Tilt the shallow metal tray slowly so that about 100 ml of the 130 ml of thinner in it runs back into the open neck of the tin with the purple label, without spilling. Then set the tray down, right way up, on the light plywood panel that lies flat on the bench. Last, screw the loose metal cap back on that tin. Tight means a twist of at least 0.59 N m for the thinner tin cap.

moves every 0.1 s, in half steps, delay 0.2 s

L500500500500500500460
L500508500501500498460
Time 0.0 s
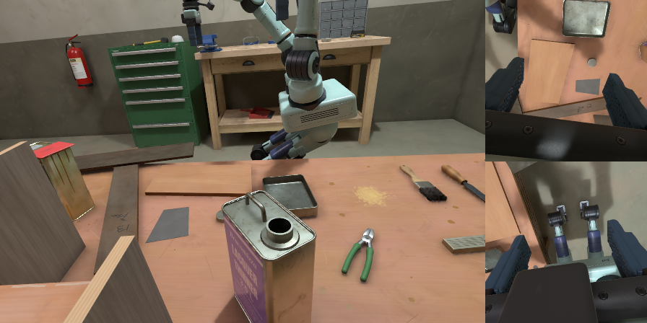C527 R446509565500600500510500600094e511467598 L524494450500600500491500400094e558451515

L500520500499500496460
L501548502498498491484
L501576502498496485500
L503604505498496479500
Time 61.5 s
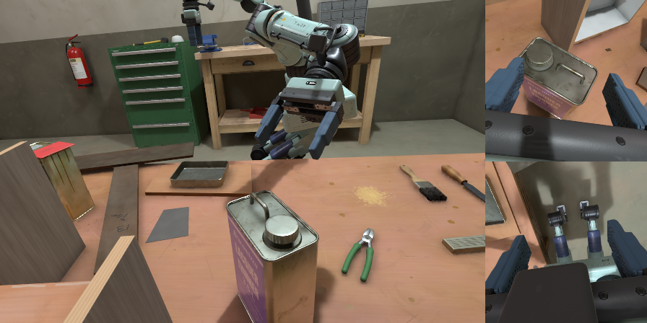C527 R446509565500600500510500600094e511467598 L510542346445556438425500566094e513497451

hold
hold
hold
hold
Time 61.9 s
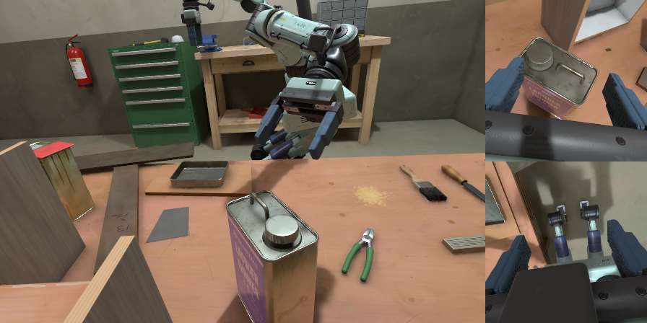C527 R446509565500600500510500600094e511467598 L510542346445556438425500566094e513497451

done
